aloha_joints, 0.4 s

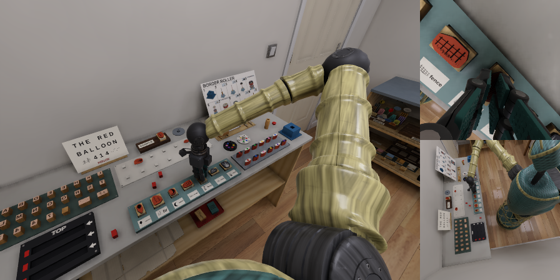R joints 130 65 29 129 88 62 33, 540 -356 45, 0 -1 -100, 39 -92 1, 10. Torso joints 630. Base. Head -40 40. Camera 114 -55 684, 59 -49 -64, -64 -77 0
[2.273, 1.129, 0.509, 2.252, 1.534, 1.084, 0.578, 0.09, 0.630, 0.000, 0.000, 0.000, -0.696, 0.701]

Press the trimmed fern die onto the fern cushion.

[2.284, 1.126, 0.514, 2.247, 1.561, 1.092, 0.556, 0.09, 0.629, 0.000, 0.000, 0.000, -0.696, 0.701]
